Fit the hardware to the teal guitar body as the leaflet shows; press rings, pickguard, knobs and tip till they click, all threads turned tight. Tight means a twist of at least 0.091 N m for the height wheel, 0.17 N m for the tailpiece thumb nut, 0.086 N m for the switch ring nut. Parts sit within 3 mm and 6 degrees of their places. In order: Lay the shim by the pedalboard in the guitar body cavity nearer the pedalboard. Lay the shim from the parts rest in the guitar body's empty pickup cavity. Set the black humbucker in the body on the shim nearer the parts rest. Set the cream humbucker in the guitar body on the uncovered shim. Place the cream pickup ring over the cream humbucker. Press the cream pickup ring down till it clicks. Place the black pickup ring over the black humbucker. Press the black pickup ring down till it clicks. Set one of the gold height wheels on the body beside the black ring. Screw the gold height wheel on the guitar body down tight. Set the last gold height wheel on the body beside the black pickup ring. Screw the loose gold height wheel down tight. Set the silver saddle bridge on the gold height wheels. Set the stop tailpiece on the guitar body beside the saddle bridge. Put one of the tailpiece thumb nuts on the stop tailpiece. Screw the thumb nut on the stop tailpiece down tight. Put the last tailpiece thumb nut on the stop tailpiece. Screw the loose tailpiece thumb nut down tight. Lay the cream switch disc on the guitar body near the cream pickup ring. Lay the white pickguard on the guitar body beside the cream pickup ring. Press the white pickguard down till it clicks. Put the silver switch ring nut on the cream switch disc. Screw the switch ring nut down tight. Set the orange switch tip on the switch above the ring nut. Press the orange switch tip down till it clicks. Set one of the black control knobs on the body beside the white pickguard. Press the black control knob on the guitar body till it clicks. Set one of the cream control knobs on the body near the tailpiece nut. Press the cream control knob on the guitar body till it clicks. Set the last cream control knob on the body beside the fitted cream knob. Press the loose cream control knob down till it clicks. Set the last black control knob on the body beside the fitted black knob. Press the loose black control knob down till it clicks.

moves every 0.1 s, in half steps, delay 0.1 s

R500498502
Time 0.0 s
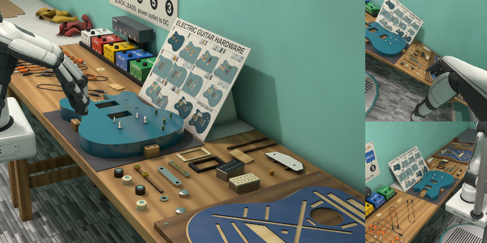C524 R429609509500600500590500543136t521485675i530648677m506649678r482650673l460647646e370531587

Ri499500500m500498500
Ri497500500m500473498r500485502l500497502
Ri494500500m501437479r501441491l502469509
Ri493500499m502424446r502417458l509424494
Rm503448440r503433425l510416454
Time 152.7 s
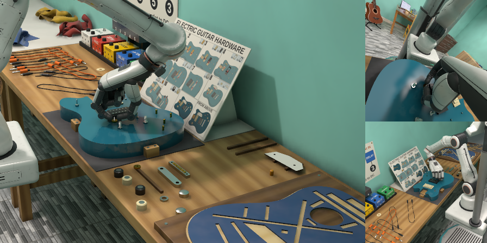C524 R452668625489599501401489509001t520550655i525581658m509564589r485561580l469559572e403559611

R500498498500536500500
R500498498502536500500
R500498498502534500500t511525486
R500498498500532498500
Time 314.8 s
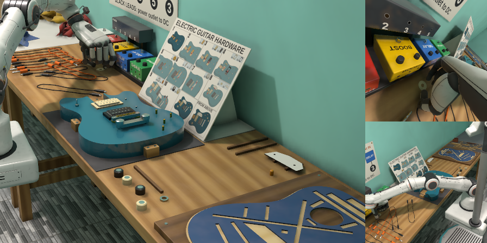C524 R421679776503600498587497452020t524537655i524595656m509562606r486557594l470555585e375605687

R502508502
R500510498
R500508498
R501496496
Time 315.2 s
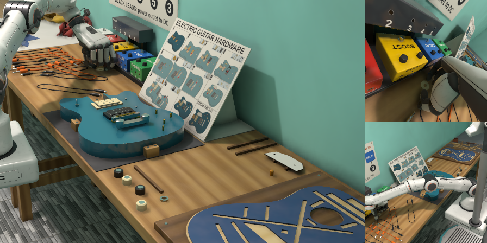C524 R421681777503600498587497452020t524537654i524595656m509562606r486557594l470555585e375607688

R501496496
hold
R498498498
hold
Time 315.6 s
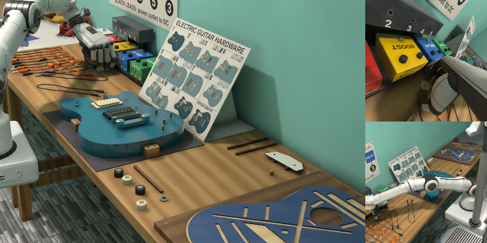C524 R422680777503600498587497452020t524537655i524595656m509562606r486557594l470555585e375607687

hold
Rt500507500i500497500
Rt500508500i500496500
Ri500496501
Rt500502500i500496500
Ri500495500
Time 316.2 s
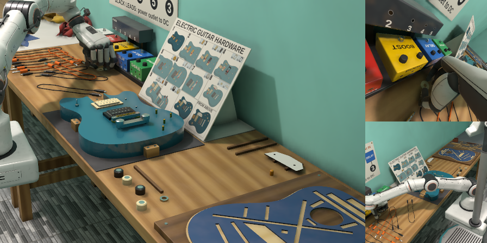C524 R422680777503600498587497452010t524545655i524592657m509561605r486557594l470555585e375607687

Ri500495500
Rt500499499i500499499m500500499r500500499
R501500496t501501498i501498498m500500496r500500496l501501497
Rm500500495l501501496
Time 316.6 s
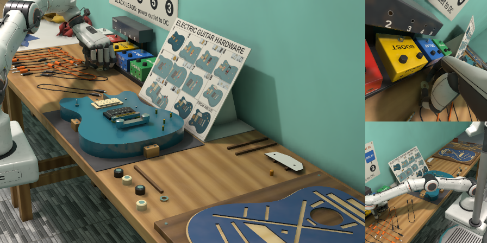C524 R422680777503600498587497452011t524543654i525589657m509561605r486557593l470555584e375607687

R498500498t501504499i501496499m500500495r500500496
R498500498m500500495r500500496l500500496
Rm500500496r500500496
R498502498i500496499m500500496r500501496l500501497
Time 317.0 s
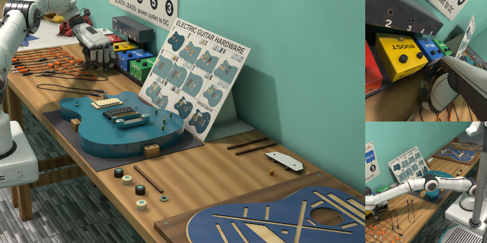C524 R422680777503600498587497452011t525543654i525589656m509562598r486557588l470556579e375607687

Rm500500496r499501496l501501497
Rm500501496l500501497
Rr499501497l500501498
R499500496
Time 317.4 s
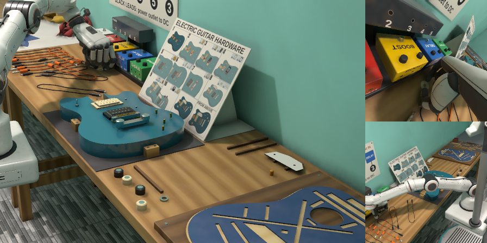C524 R422680777503600498587496452011t524543654i525589656m509562592r486558583l470557575e375607688

Rm500501499r500502499l500501499
hold
hold
R498488498
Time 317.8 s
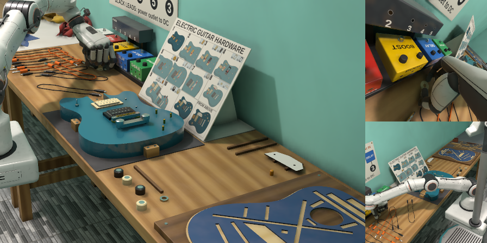C524 R422680777503600498587497452012t525543654i525589656m509563591r486559582l469559574e375607687

R498476498
R501462496
R499450494
R498422489
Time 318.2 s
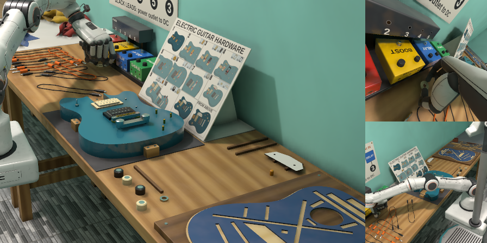C524 R422673777503600498587497452012t525543654i525589657m509563591r486559582l469559574e375605687

R493396481
R482386466
R463398455
R435426452
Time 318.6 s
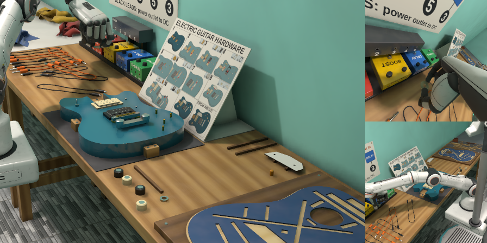C524 R418651771503600499588497452012t525543654i525589657m509563591r486560582l469559574e373592680

R415458454
R413486462
R426502473
R454512484
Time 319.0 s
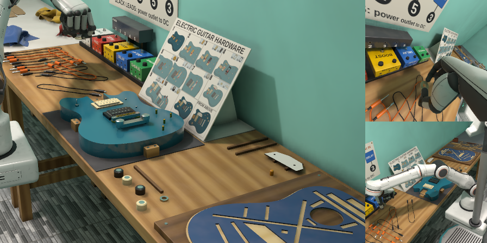C524 R401646764504600499587496452012t525543654i525589657m509563591r486560582l469559574e365580672

R475514490
hold
hold
R500500498
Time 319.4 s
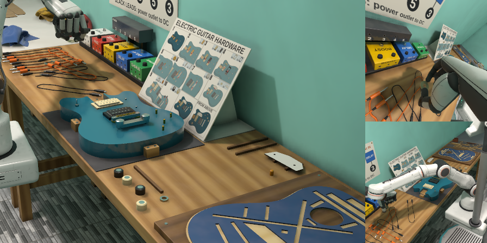C524 R398648762503600499587496452012t525543654i525589657m509563591r486560582l469559574e364579672

hold
hold
hold
B499497500
B497489500
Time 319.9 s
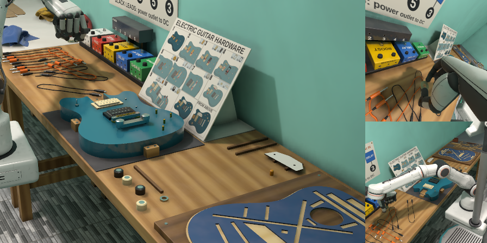C524 R398648763503600498587496452012t525543654i525589657m509563591r486560582l469559574e364580672

B495478500
B492466500
B489455500
B487448500
